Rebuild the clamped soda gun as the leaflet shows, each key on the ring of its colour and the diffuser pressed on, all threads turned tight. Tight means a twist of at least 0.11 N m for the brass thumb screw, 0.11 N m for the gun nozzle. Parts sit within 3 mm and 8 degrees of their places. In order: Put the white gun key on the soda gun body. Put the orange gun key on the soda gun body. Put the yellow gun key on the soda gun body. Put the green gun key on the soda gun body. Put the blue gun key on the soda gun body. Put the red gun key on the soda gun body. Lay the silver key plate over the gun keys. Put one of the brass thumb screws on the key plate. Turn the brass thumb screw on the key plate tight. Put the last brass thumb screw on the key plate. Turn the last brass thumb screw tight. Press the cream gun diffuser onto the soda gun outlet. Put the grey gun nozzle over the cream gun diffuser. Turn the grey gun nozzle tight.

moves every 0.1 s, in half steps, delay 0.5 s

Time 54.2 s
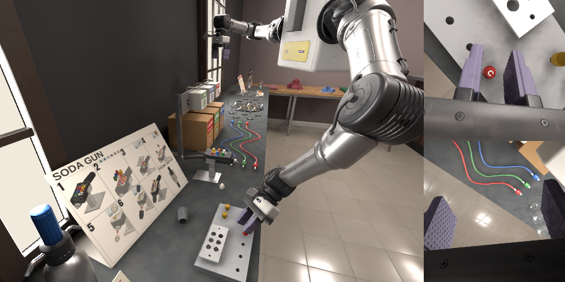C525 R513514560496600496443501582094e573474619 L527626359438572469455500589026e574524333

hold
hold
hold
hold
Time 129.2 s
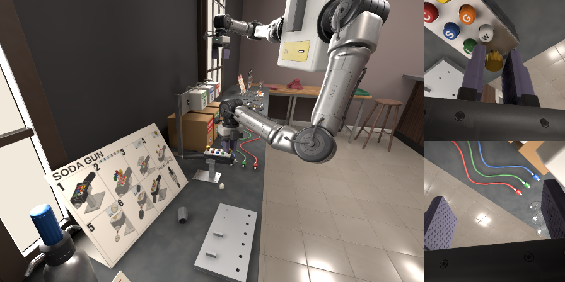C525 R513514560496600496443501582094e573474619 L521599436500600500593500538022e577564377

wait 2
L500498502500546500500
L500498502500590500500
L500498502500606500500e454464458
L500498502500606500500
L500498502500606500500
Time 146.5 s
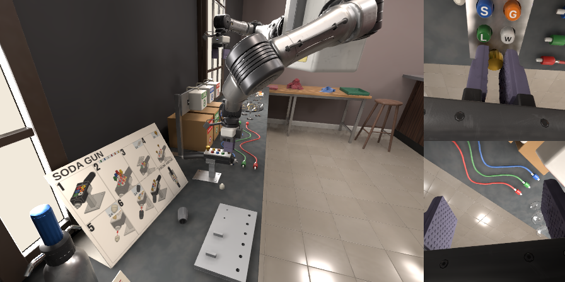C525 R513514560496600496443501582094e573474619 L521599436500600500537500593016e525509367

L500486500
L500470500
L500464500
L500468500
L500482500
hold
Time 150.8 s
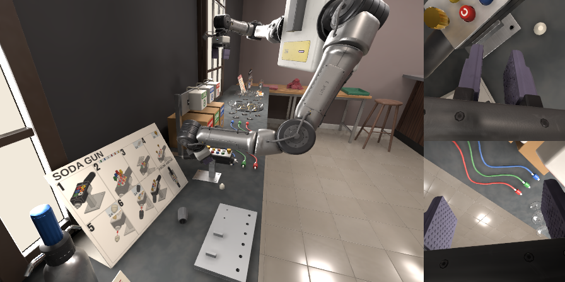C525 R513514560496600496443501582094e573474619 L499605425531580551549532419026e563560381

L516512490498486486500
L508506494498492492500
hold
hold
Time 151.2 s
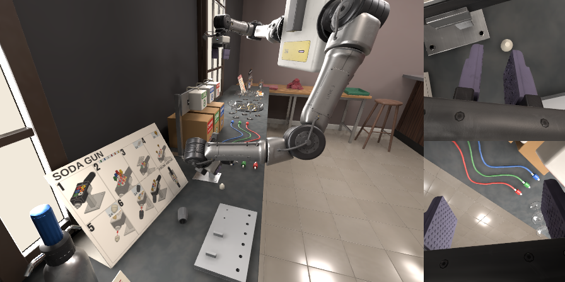C525 R513514560496600496443501582094e573474619 L506612417535573559579510440026e569563382

hold
L506504510
L512514518
L514544522
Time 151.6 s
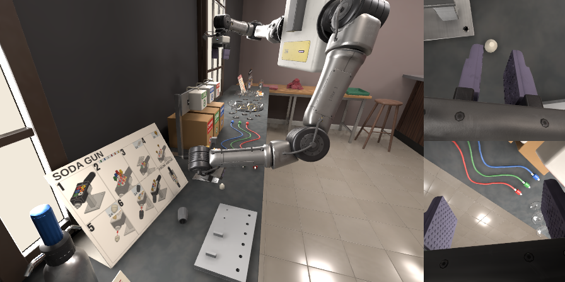C525 R513514560496600496443501582094e573474619 L510614415537569562586500449026e572564382

L512568520500500500507
L510560516
L508538512
L504518506500500502500
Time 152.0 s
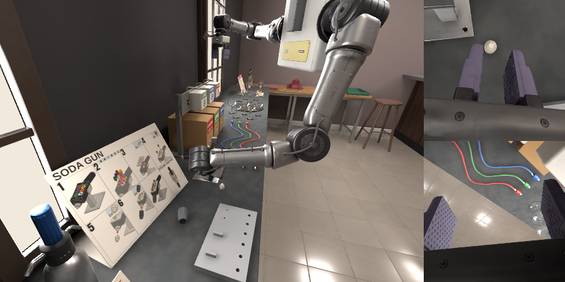C525 R513514560496600496443501582094e573474619 L510615416536570562586500449026e573564383

hold
L500500500
hold
hold
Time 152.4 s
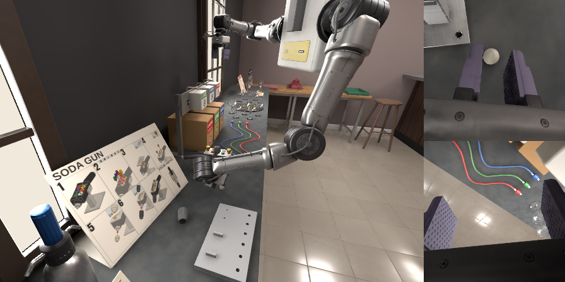C525 R513514560496600496443501582094e573474619 L513627420537569562586500449026e572565387

hold
L502506504
L506514510
L508520516
L510522516500500498500
L506520514
L504514508
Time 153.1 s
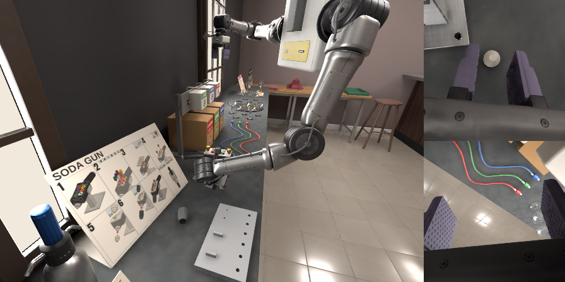C525 R513514560496600496443501582094e573474619 L513628421536570562586500449033e572566388

L502506504
hold
hold
L500500500500500500474
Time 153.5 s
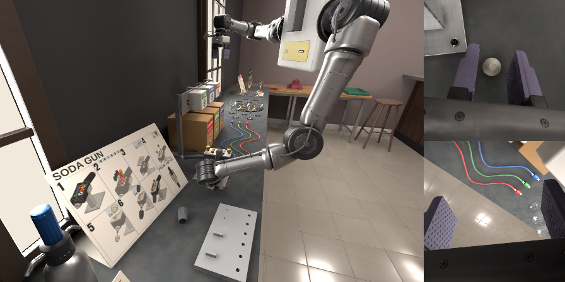C525 R513514560496600496443501582094e573474619 L515632423537569562586500449033e572566390

hold
hold
hold
hold
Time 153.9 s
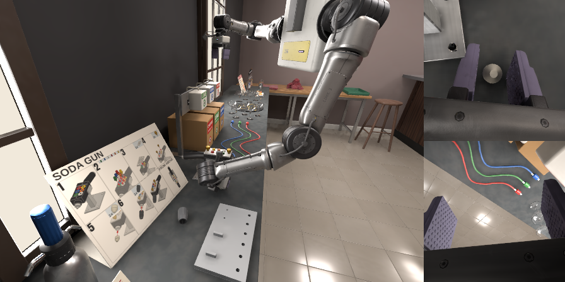C525 R513514560496600496443501582094e573474619 L515634425537569562586500449033e572566391

hold
hold
hold
L500484500
L504468500500500502500
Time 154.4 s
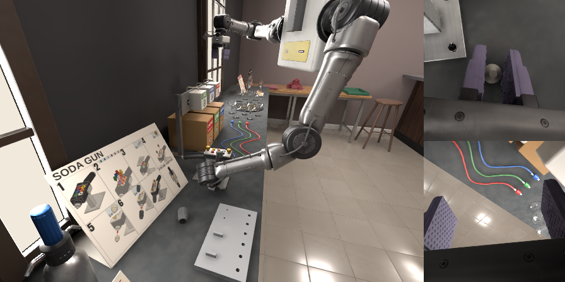C525 R513514560496600496443501582094e573474619 L515634425537569562586500449020e572566391

L520462496506500514500
L540464494512498528500
L562472492516496542500
L578478490520496554500
L590478490524496562500
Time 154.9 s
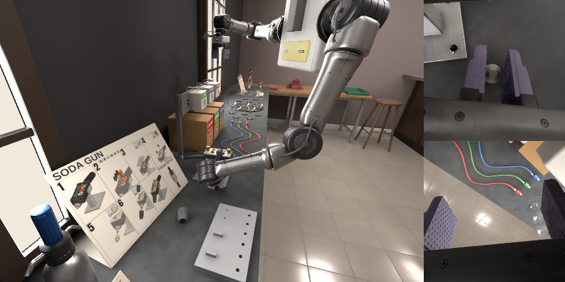C525 R513514560496600496443501582094e573474619 L515631425536569562586500449019e573566391

L592476488524496566500
L582476490524496568500
L566478494526496570500e620476526
L540484502526496570500e582486544
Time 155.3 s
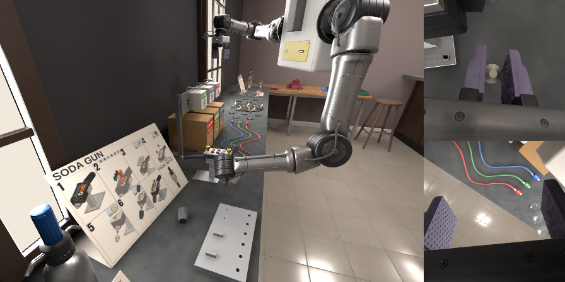C525 R513514560496600496443501582094e573474619 L525624423518571569584526452019e591569385

L514488510526496570500
L488490516524496570500
L472494520524494570500
L466494522524496566500
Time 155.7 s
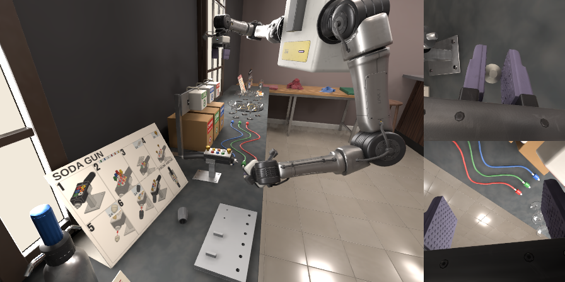C525 R513514560496600496443501582094e573474619 L544619421484557581560570463019e625566382

L466494520520496560500
L472496514516496550500
L480496512512498540500
L488498508508500526500
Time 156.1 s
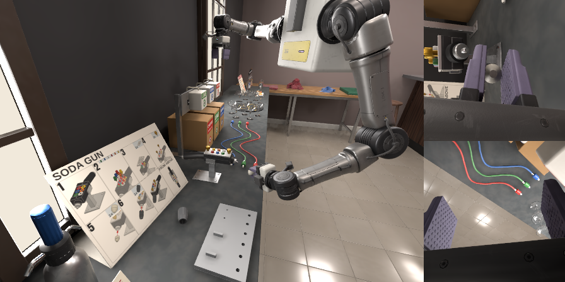C525 R513514560496600496443501582094e573474619 L545616423459524588516597481019e636566392

L492500504506500516500
hold
hold
hold
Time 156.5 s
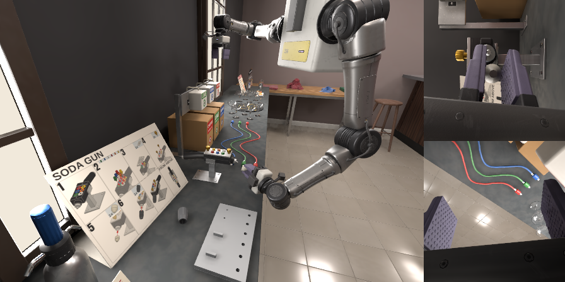C525 R513514560496600496443501582094e573474619 L539615427453491588474597496019e626570402

L502500512
L502500522
L500500530
L498500528
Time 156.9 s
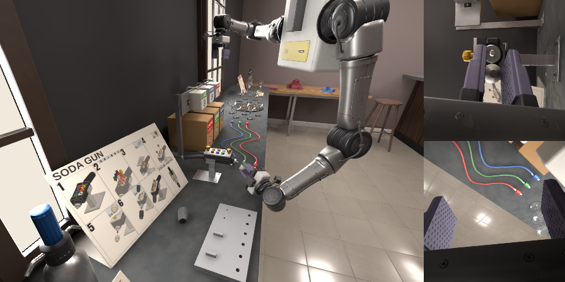C525 R513514560496600496443501582094e573474619 L537615428454483587464593499019e620572404

L494498520
L490496512
L488496506
L488496504
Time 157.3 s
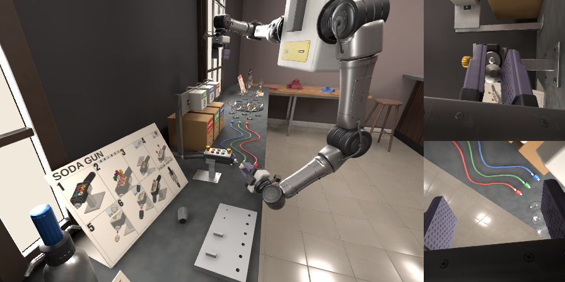C525 R513514560496600496443501582094e573474619 L538615431454483587464593499019e621572405

L490496502
L492496502
L494496502
L494498502
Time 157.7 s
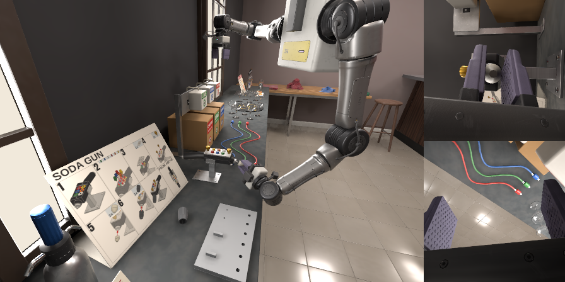C525 R513514560496600496443501582094e573474619 L536615435454483587465593499019e620572408

L496498502
hold
hold
L490496502
